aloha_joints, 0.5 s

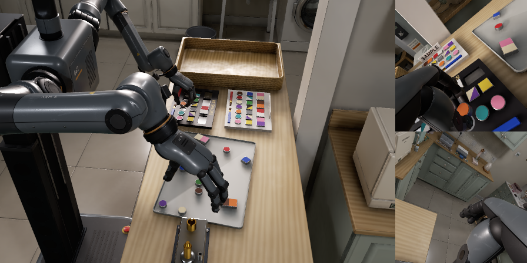R joints 40 123 -34 92 -70 63 -163, 503 -486 451, 0 0 -100, 94 -35 0, 96, tips 17 -13 122, 29 106 123, 6 107 125, -18 107 121. L joints -30 98 -21 129 8 -24 83, 399 348 61, -2 -3 -100, -100 8 2, 21, tips 17 -26 124, 25 -65 125, 6 -64 125, -13 -42 58. Torso joints 696. Base. Camera 534 -1025 1033, -4 77 -63, 100 7 2
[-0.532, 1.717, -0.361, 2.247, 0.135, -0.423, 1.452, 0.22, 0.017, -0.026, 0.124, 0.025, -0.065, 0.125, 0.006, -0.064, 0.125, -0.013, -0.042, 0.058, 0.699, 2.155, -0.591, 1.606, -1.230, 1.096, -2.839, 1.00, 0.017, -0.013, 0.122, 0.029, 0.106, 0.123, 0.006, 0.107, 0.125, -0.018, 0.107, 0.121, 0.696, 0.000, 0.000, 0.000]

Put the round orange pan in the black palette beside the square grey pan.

[-0.525, 1.643, -0.406, 2.186, 0.092, -0.396, 1.416, 0.07, 0.018, -0.034, 0.122, 0.025, -0.062, 0.124, 0.006, -0.061, 0.123, -0.013, -0.042, 0.057, 0.700, 2.157, -0.591, 1.607, -1.230, 1.096, -2.839, 1.00, 0.017, -0.013, 0.122, 0.029, 0.106, 0.124, 0.006, 0.107, 0.125, -0.018, 0.107, 0.121, 0.696, 0.000, 0.000, 0.000]
